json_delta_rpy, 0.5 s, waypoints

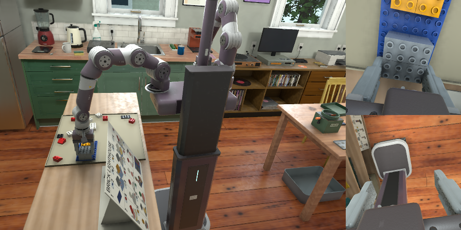R 302 -172 303, 0 0 -100, 0 -100 0, 94. L -69 578 51, 0 0 -100, -9 -100 0, 62. Base. Camera -1124 496 866, 82 -28 -50, -28 -96 8

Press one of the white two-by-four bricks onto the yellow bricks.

{"right": {"position": {"x": 0.2, "y": 0.2, "z": 0.4}, "rotation": {"roll": -0.1, "pitch": 0.0, "yaw": 0.0}}, "left": {"position": {"x": 2.6, "y": -0.6, "z": 9.2}, "rotation": {"roll": 0.2, "pitch": 0.3, "yaw": 0.0}, "grip": 0.81}, "base": {"forward": 0.1, "left": 0.1, "turn_left": 0.0}}
